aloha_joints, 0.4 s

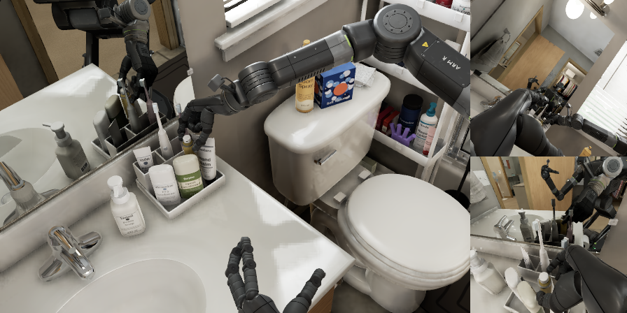R joints -56 132 53 75 78 -35 100, 723 -356 962, 45 46 -77, 69 -72 -3, 23, tips 15 20 125, 15 73 125, 6 43 74, -10 40 66, -21 39 60. L joints 51 18 -7 103 -88 60 -142, 521 60 1119, -22 -97 -6, -91 23 -34, 96, tips 15 12 123, 21 -106 124, 4 -106 125, -13 -107 122, -28 -104 102. Torso joints 196. Camera 528 419 1720, 8 -69 -72, -100 -3 -8
[0.893, 0.317, -0.116, 1.803, -1.530, 1.040, -2.472, 1.00, 0.015, 0.012, 0.123, 0.021, -0.106, 0.124, 0.004, -0.106, 0.125, -0.013, -0.107, 0.122, -0.028, -0.104, 0.102, -0.972, 2.305, 0.921, 1.301, 1.367, -0.610, 1.737, 0.24, 0.015, 0.020, 0.125, 0.015, 0.073, 0.125, 0.006, 0.043, 0.074, -0.010, 0.040, 0.066, -0.021, 0.039, 0.060, 0.196]

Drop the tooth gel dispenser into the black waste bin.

[0.893, 0.316, -0.116, 1.803, -1.530, 1.040, -2.473, 1.00, 0.015, 0.012, 0.123, 0.021, -0.106, 0.124, 0.004, -0.106, 0.125, -0.013, -0.107, 0.122, -0.028, -0.104, 0.102, -0.980, 2.310, 0.920, 1.294, 1.364, -0.603, 1.740, 0.22, 0.015, 0.023, 0.125, 0.015, 0.071, 0.125, 0.006, 0.043, 0.074, -0.010, 0.040, 0.066, -0.021, 0.039, 0.060, 0.196]
